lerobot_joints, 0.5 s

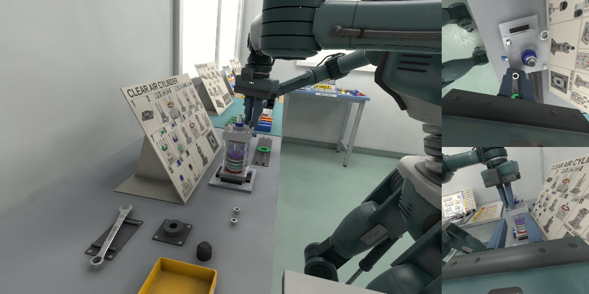R joints 39 70 -66 85 -6 70 -117, 424 -256 966, 12 99 -1, 99 -12 0, 34. L joints 88 -1 -92 82 -92 87 146, 418 -91 955, 1 0 -100, 89 -46 1, 12. Torso joints 415. Base. Camera 376 608 1143, 16 -92 -37, -98 -20 7
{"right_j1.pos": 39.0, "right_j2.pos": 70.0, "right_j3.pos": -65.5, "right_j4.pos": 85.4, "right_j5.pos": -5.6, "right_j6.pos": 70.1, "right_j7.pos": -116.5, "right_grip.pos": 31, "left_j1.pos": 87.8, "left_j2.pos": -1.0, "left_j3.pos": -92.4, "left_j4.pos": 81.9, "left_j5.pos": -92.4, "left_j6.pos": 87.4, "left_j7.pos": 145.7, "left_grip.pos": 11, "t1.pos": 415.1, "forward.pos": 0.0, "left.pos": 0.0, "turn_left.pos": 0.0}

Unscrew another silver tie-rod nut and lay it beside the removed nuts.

{"right_j1.pos": 39.0, "right_j2.pos": 70.0, "right_j3.pos": -65.5, "right_j4.pos": 85.4, "right_j5.pos": -5.6, "right_j6.pos": 70.1, "right_j7.pos": -116.6, "right_grip.pos": 31, "left_j1.pos": 88.3, "left_j2.pos": -1.0, "left_j3.pos": -91.9, "left_j4.pos": 81.9, "left_j5.pos": -92.0, "left_j6.pos": 88.0, "left_j7.pos": 151.4, "left_grip.pos": 0, "t1.pos": 415.1, "forward.pos": 0.0, "left.pos": -0.1, "turn_left.pos": 0.0}
